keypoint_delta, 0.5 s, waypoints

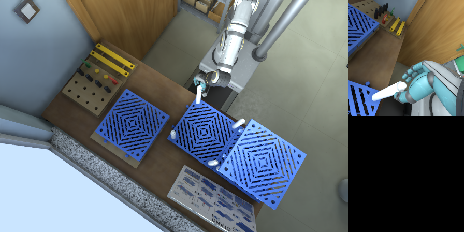R 124 1065 393, 3 98 -20, -58 18 79, 35, tips 12 16 105, 18 63 105, 4 63 105. Base. Camera 1264, 0 98 22, 100 1 0

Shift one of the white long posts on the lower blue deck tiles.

R501517497481506526518495475t504540484i499473492m500483496 B500500500
